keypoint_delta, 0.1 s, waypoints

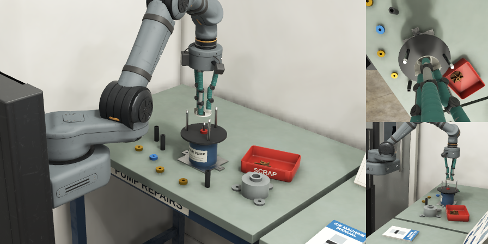R 75 736 1711, -1 100 1, 37 -1 93, 19. Base. Camera 912, 1 42 91, 100 -2 0

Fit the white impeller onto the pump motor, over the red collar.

R505506488503500506497500490 B500499500
